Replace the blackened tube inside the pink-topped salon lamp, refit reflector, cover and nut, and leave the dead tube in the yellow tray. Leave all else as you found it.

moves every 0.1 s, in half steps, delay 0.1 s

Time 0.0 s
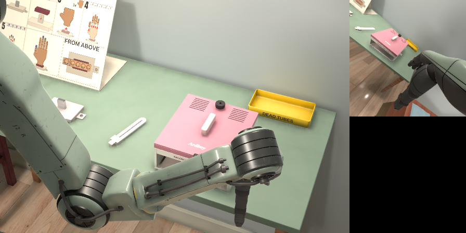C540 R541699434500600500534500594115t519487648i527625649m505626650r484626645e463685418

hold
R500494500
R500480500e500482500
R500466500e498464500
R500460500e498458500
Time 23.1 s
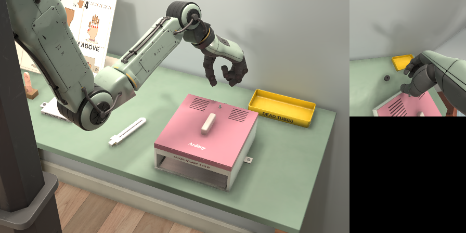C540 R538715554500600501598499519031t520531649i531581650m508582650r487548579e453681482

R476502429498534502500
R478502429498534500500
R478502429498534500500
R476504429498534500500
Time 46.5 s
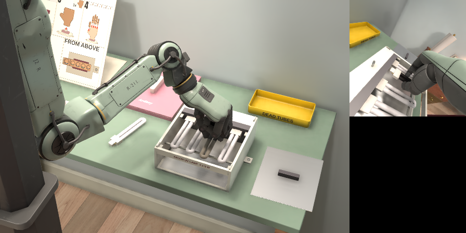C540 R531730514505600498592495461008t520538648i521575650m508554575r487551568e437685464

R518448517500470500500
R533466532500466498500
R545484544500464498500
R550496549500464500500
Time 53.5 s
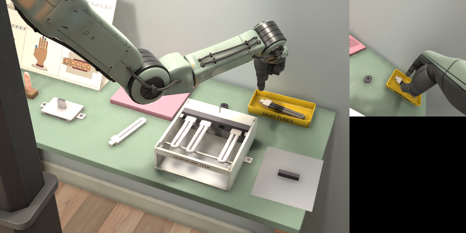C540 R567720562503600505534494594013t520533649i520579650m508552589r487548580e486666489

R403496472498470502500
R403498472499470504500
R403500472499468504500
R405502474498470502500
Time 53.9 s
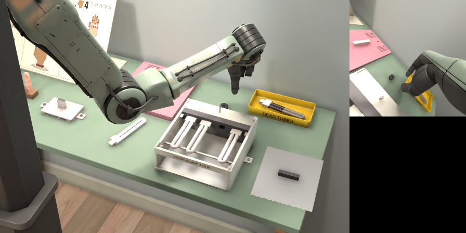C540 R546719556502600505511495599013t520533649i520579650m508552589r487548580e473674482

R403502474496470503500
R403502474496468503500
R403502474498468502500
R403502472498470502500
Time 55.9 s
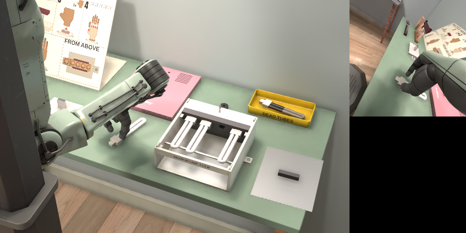C540 R463743532500600500422500563013t520533649i520579650m508552589r487548580e429685456

hold
R500500500t499496500i499504500
R500504500t499495500i499505500
R498510500
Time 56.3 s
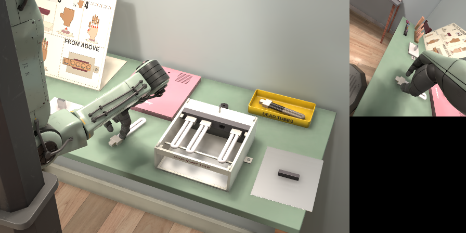C540 R463743532500600500422500563016t520531649i520581650m508553589r487548580e429685456

R498514498
R500518498t500499500
R500518500
R500514500
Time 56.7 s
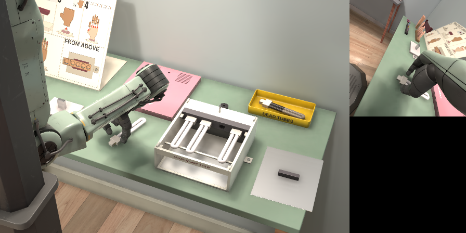C540 R463747531500600500422500563021t519528649i520584650m508553589r487548580e429685456

R500510500
hold
hold
hold
Rt500504500i500497500
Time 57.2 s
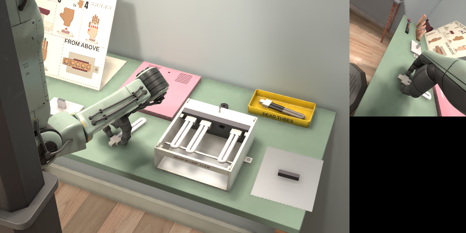C540 R463748531500600500422500563021t519528649i520584650m508553589r487548580e429685456

Rt500505500i500496500
hold
Rt500504500i500496500
Rt500504500i500496500
Rt500499500i500499500
Rt501505498i501494498m500500499r500500499
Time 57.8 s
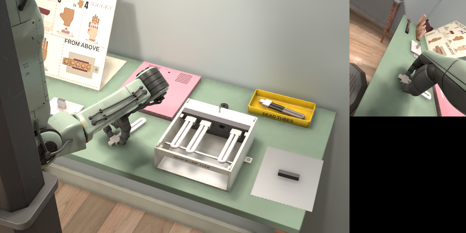C540 R463748531500600500422500563014t519533649i520580650m508553589r487548580e429685456

Rt501512497i502488497m500499496r500500496
Rt501517496i502485496
Rt501516496m500500496r500500496
Rt501516496i502485496m500500496r500500497
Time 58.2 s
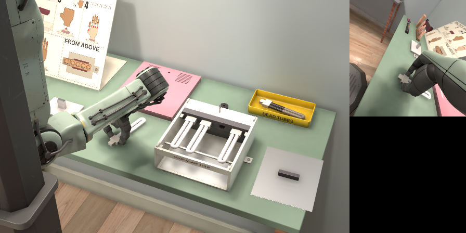C540 R463748531500600500422500563012t519534648i521578650m508552586r487548577e429685456

Rt502516496m500500496r500500497
Rm500500496r500500497
Rm500500496r500501497
hold
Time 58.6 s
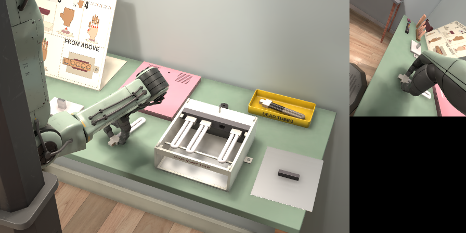C540 R463748531500600500422500563011t519535648i520578650m508552582r487548573e429685456

R500496500m500500496r500501497
R500492500
R500488500
R500482500m500502499r500501498
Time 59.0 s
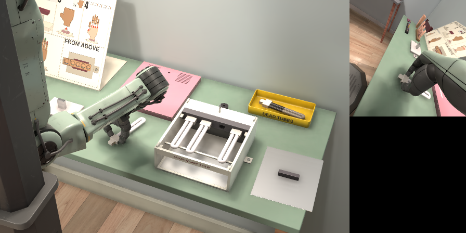C540 R463747531500600500422500563011t519535648i520578650m509552577r487549570e429685456

R500476500
R500480500
Rr500502499
R500498500
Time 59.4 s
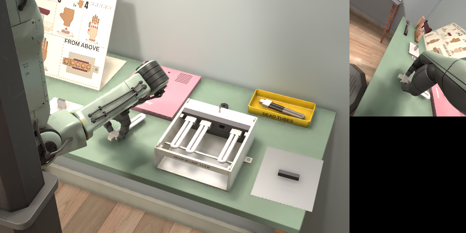C540 R463743531501600500422500563012t519535648i520578650m509554576r487550568e429685456

hold
hold
R500470500
R500436500
R500414500
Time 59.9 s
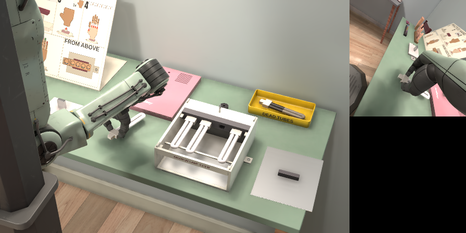C540 R463740531500600500422500563012t519535648i520578650m509554576r487552567e429685456

R504406501500504502500
R517416503500514502500
R530438506498526500500
R536466509498534500500
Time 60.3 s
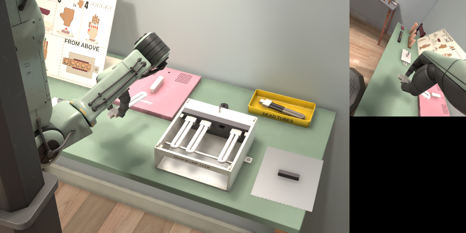C540 R465721532500600501426500567012t519535648i520578650m509554576r487552567e430685458

R540490508500536500500
R540500506502536500500
R540500506500536498500
R540500506500536498500
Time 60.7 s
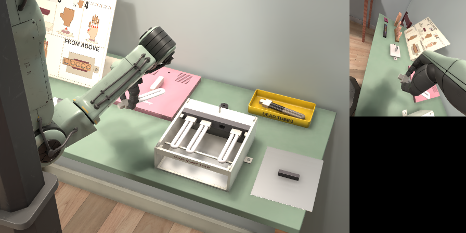C540 R473717533500600500446500584012t519535648i520578650m509554576r487552567e431685458

R540500508502536498500
R540500508500538498500
R540500506500538498500
R540500506502536498500
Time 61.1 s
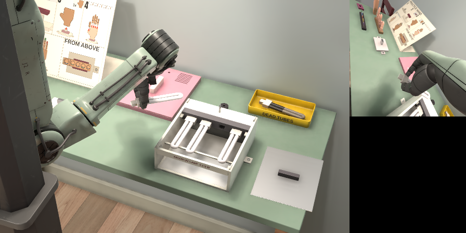C540 R483717535501600499472501596012t519535648i520578650m509554576r487552567e430685458

R538500507500536498500
R538500509500536498500
R540500508500536498500
R540500506500536498500
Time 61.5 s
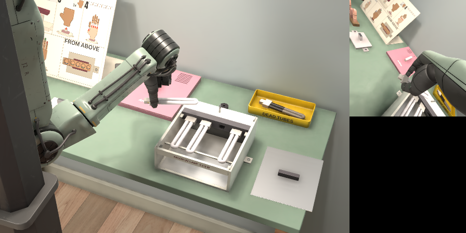C540 R491717537501600499501501600012t519535648i520578650m509554576r487552567e430685458

R540498508500536498500
R540498508500536498500
R540500506499536496500
R538500507499536496500
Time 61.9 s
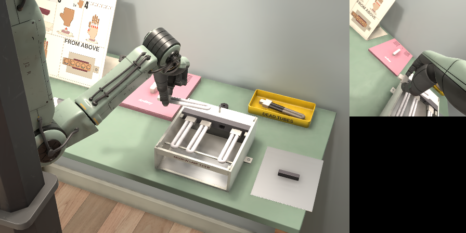C540 R501717539501600498529502596012t519535648i520578650m509554576r487552567e432685459

R538498509500536498500
R540500508500536498500
R540500508500536498500
R540500508500536498500
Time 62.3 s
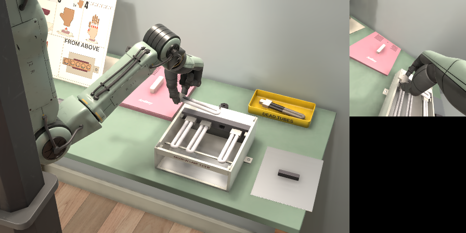C540 R510717540501600497554502584012t519535648i520578650m509554576r487552567e434685461

R538500507500536498500
R538500507500536498500
R540498508500536498500
R540500508500536500500
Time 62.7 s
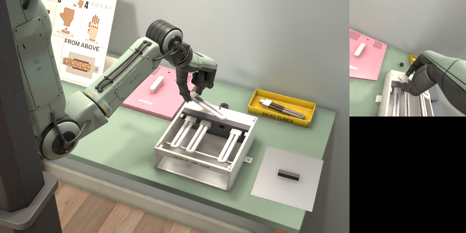C540 R519717542501600497576501565012t519535648i520578650m509554576r487552567e438685465

R540500508500536500500
R538500507498536498500
R540498506498536498500
R540498508500536498500
